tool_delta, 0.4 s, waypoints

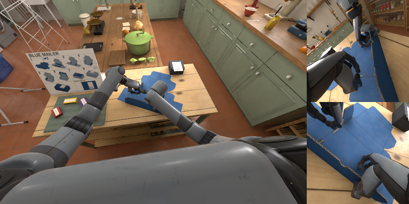R 14 649 343, -15 87 -48, 25 50 83, 20, tips 17 21 107, 26 71 109, 6 44 75, -13 40 67. L -128 626 458, 4 100 0, -99 4 -13, 0, tips 17 -37 107, 25 -53 109, 6 -44 70, -13 -41 62. Head -8 59. Camera 1447, 0 85 52, 100 0 0

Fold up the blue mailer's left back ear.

R495504509504499502502t501502499i500507502m500500500r500501500 L543476511500499487521t500517501i502481500m500500506r500501505
